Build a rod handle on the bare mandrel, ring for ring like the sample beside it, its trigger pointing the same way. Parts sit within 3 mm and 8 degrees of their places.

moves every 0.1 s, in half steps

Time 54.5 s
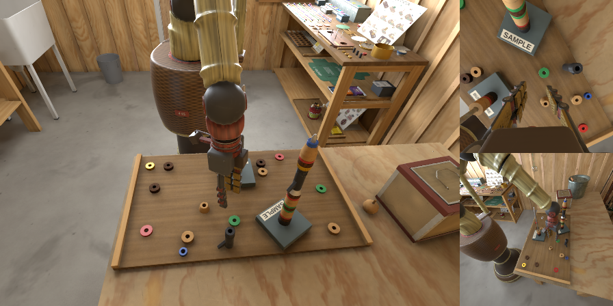C543 R504633345506600498458501409046e482489423

R527520448
R516514472
R508504487
R503500496
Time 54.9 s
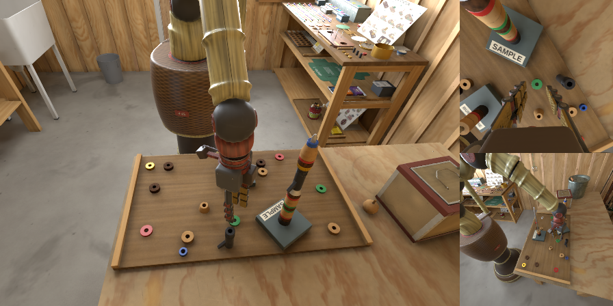C543 R507636338506600497457500410046e484496417

R500498498
hold
hold
hold
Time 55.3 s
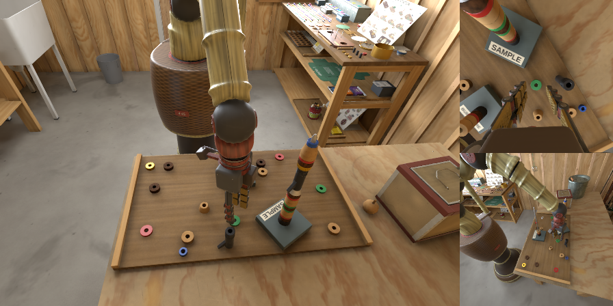C543 R507636338506600497457500410046e484497417

R501508504500508500500
R501520504500514500500
R500534502500512500500
R500538500500508500500
